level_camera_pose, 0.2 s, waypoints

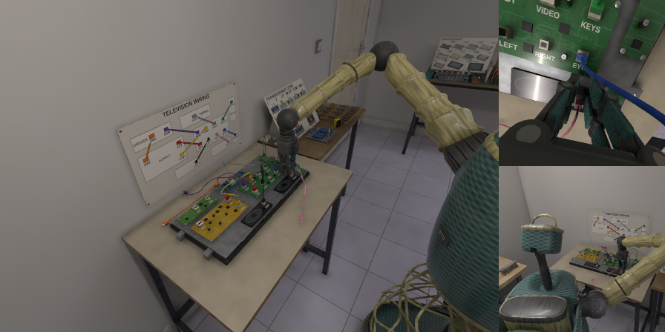R 124 644 934, 1 100 -1, 60 0 80, 19. Base. Camera 718, -4 55 83, 100 7 0
R531661483501600499560500580019 B500500500

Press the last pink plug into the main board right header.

R531659484
